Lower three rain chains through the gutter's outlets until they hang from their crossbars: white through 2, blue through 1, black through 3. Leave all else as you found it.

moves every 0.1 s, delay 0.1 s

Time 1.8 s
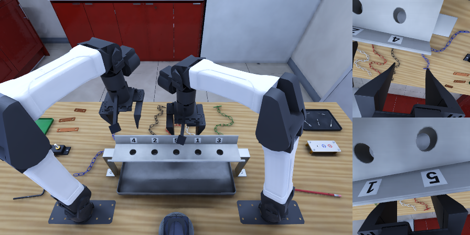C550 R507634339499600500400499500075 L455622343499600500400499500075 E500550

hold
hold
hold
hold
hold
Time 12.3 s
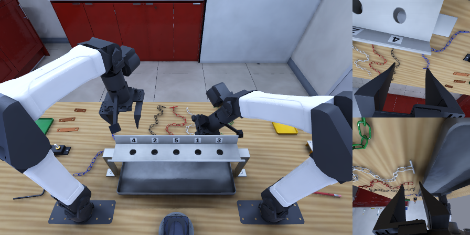C550 R522651348438579500513510401038 L455622343499600500400499500075 E500550

hold
hold
hold
hold
hold
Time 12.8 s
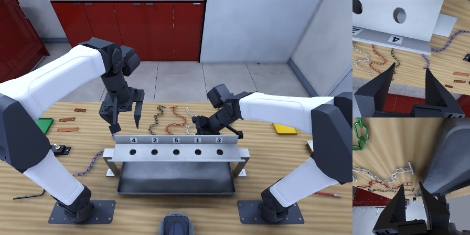C550 R522651348438579500513510401038 L455622343499600500400499500075 E500550

hold
hold
hold
hold
hold
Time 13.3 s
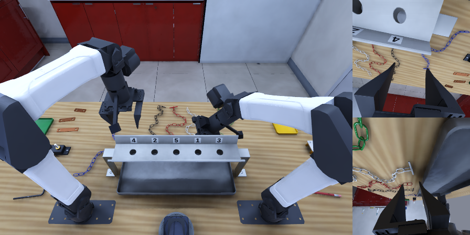C550 R522651348438579500513510401038 L455622343499600500400499500075 E500550

hold
hold
hold
hold
hold
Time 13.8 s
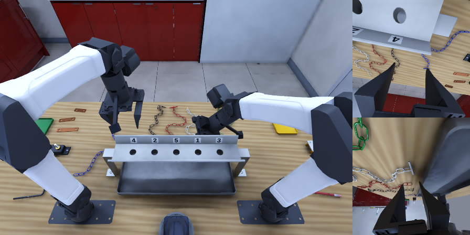C550 R522651348438579500513510401038 L455622343499600500400499500075 E500550

hold
hold
hold
hold
hold
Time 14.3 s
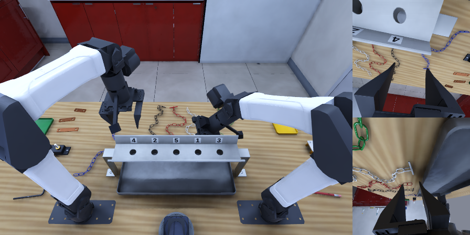C550 R522651348438579500513510401038 L455622343499600500400499500075 E500550

hold
hold
hold
hold
hold
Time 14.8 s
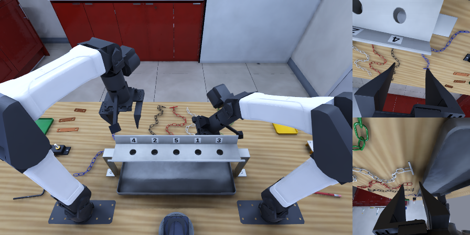C550 R522651348438579500513510401038 L455622343499600500400499500075 E500550

hold
hold
hold
hold
hold
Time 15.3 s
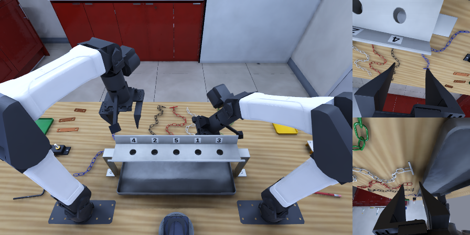C550 R522651348438579500513510401038 L455622343499600500400499500075 E500550

hold
hold
hold
hold
hold
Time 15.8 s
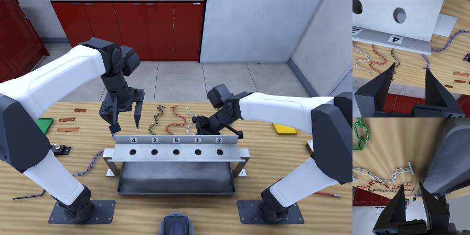C550 R522651348438579500513510401038 L455622343499600500400499500075 E500550

hold
hold
hold
hold
hold
